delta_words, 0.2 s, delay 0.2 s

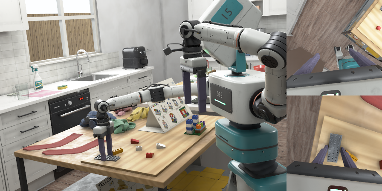R -235 632 1620, 0 100 0, 40 0 92, 56. L 158 286 1160, 0 100 0, -22 0 98, 128. Base. Camera 657, -2 20 98, 100 8 0

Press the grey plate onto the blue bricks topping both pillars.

R up 2 close 20 B500500500
